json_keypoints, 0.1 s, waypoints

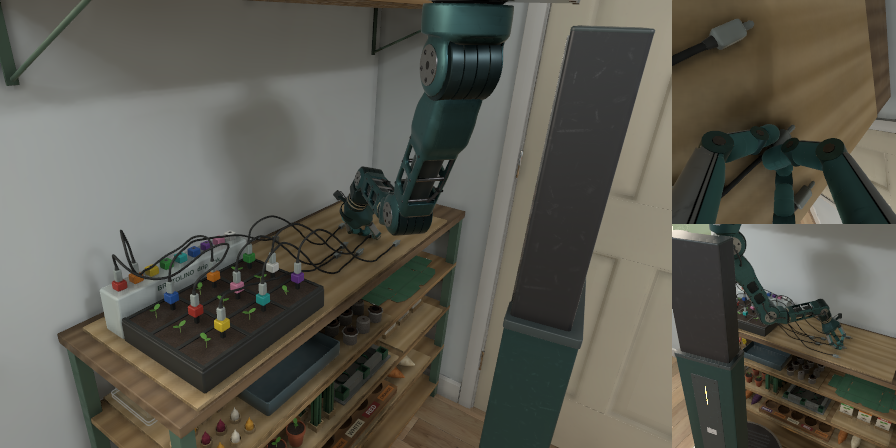R 389 -432 879, -8 -65 -76, -83 -38 41, 16, tips 0 -14 151, -11 -6 131, -19 11 153. Base. Camera -101 779 1476, 41 -82 -41, -89 -46 3
{"arm": {"points": [398.8, -354.4, 969.8, 404.2, -425.2, 871.3, 374.4, -438.8, 886.1], "thumb": [0.0, -14.5, 151.5], "index": [-10.9, -6.3, 131.3], "middle": [-18.8, 10.9, 152.5]}, "base": [0.0, 0.0, 0.000]}

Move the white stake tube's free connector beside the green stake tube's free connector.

{"arm": {"points": [397.7, -353.9, 968.7, 396.3, -427.2, 873.1, 379.5, -434.9, 881.4], "thumb": [0.0, -9.5, 151.0], "index": [-19.8, -11.0, 115.4], "middle": [2.7, -1.4, 140.1]}, "base": [-0.2, 0.0, 0.000]}
